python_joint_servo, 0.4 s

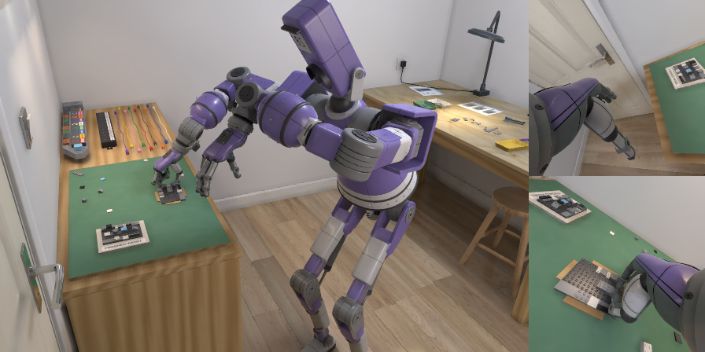R joints 89 100 -80 113 56 -41 58, 429 -480 20, 1 7 -100, 92 -40 -2, 4, tips 18 32 107, 18 59 108, 6 45 63, -10 43 56. L joints 132 16 -78 99 66 -98 79, 532 -39 250, 0 0 -100, -100 0 0, 96, tips 15 12 123, 21 -106 124, 4 -106 125, -13 -107 122. Torso joints 363. Base. Camera 1119 753 766, -61 -65 -46, -73 68 0
right.servo_j([1.558, 1.740, -1.393, 1.980, 0.981, -0.718, 1.013])
right.gripper.move(0.004)
right.move_thumb(0.018, 0.032, 0.107)
right.move_index(0.018, 0.059, 0.108)
right.move_middle(0.006, 0.045, 0.063)
right.move_ring(-0.010, 0.043, 0.056)
left.servo_j([2.310, 0.282, -1.355, 1.728, 1.154, -1.711, 1.370])
left.gripper.move(0.096)
left.move_thumb(0.015, 0.012, 0.123)
left.move_index(0.021, -0.106, 0.124)
left.move_middle(0.004, -0.106, 0.125)
left.move_ring(-0.013, -0.107, 0.122)
torso.move(0.363)
base.move(0.000, 0.000, 0.000)

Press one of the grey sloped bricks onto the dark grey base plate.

right.servo_j([1.558, 1.732, -1.389, 1.968, 0.990, -0.719, 1.002])
right.gripper.move(0.000)
right.move_thumb(0.018, 0.036, 0.104)
right.move_index(0.019, 0.053, 0.106)
left.servo_j([2.310, 0.281, -1.355, 1.727, 1.154, -1.710, 1.370])
